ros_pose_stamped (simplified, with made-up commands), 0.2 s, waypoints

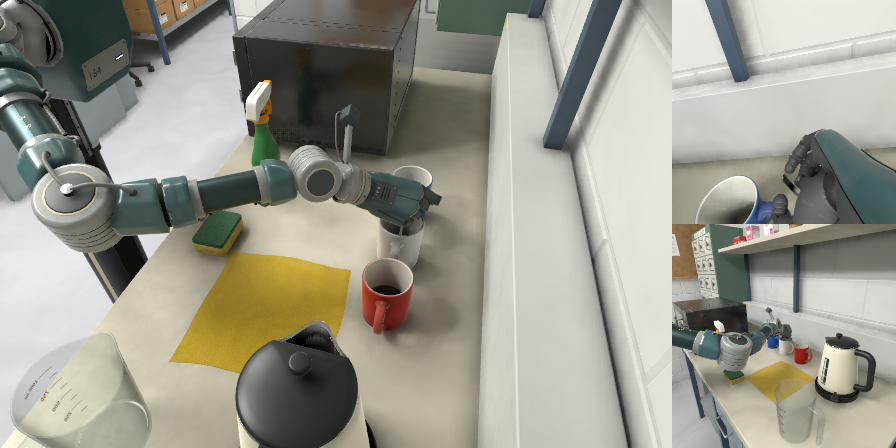R 746 -54 108, 23 71 -67, 97 -24 7, 14, tips 17 26 107, 17 68 108, 6 43 74, -10 40 66, -22 39 60. Camera 779 -685 621, -20 70 -69, 96 27 -1
pose: {position: {x: 0.7462, y: -0.0539, z: 0.1077}, orientation: {x: -0.712, y: -0.572, z: -0.339, w: 0.224}}
gripper: {position: 0.0142}
thumb: {thumb_x: 0.0168, thumb_y: 0.0264, thumb_z: 0.1068}
index: {index_x: 0.0172, index_y: 0.0680, index_z: 0.1081}
middle: {middle_x: 0.0063, middle_y: 0.0433, middle_z: 0.0741}
ring: {ring_x: -0.0100, ring_y: 0.0399, ring_z: 0.0657}
little: {little_x: -0.0216, little_y: 0.0394, little_z: 0.0596}

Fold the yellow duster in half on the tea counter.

pose: {position: {x: 0.7424, y: -0.0582, z: 0.1309}, orientation: {x: -0.712, y: -0.572, z: -0.339, w: 0.224}}
thumb: {thumb_x: 0.0175, thumb_y: 0.0257, thumb_z: 0.1070}
index: {index_x: 0.0168, index_y: 0.0681, index_z: 0.1080}
middle: {middle_x: 0.0063, middle_y: 0.0434, middle_z: 0.0735}
ring: {ring_x: -0.0101, ring_y: 0.0402, ring_z: 0.0654}
little: {little_x: -0.0214, little_y: 0.0395, little_z: 0.0597}
